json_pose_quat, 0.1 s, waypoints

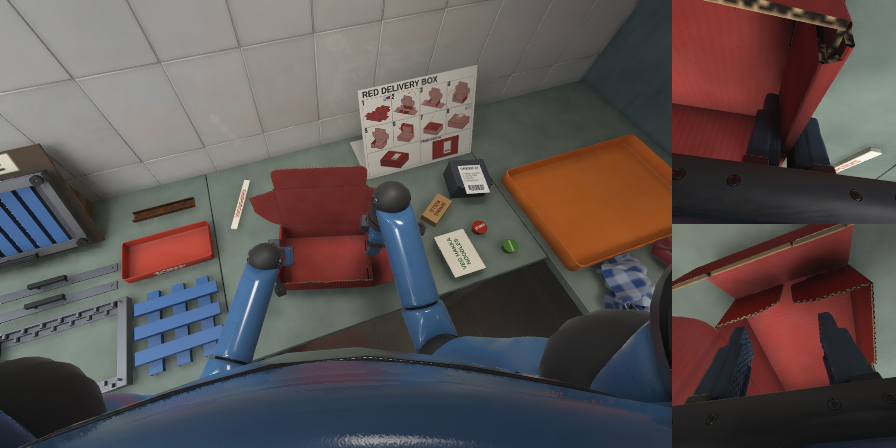R 449 -133 149, 8 5 -100, -98 18 -7, 60. L 471 127 45, 44 -2 -90, 3 100 -1, 13. Base. Head -5 61. Camera 91 -7 888, 49 -4 -87, -8 -100 0
{"right": {"position": [0.449, -0.133, 0.149], "rotation": [0.049, -0.640, 0.767, -0.006], "gripper": 0.060}, "left": {"position": [0.471, 0.127, 0.045], "rotation": [0.225, 0.012, 0.974, -0.009], "gripper": 0.013}, "base": [0.000, 0.000, 0.000], "head": [-0.079, 1.061]}

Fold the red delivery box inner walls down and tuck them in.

{"right": {"position": [0.433, -0.146, 0.178], "rotation": [0.123, -0.491, 0.862, 0.008], "gripper": 0.088}, "left": {"position": [0.471, 0.133, 0.028], "rotation": [0.213, 0.004, 0.977, -0.006], "gripper": 0.000}, "base": [0.000, 0.000, -0.001], "head": [-0.083, 1.061]}
